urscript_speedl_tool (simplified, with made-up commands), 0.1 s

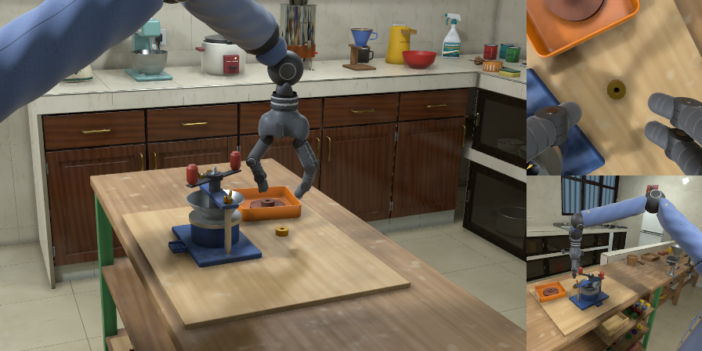R 51 486 1452, 0 100 1, 97 0 -24, 62, tips 0 -43 177, 15 42 178, -15 42 178. Base. Camera 616, 1 30 95, 100 -2 0

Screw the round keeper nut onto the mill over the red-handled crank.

speedl(in_tool([-0.008, -0.001, 0.161, 0.03, 0.06, -0.25]), a=5)
rq_move(151)
set_thumb([0.000, 0.000, 0.000])
set_index([0.000, 0.000, 0.000])
set_middle([0.000, 0.000, 0.000])
set_base([0.000, 0.000, 0.00])
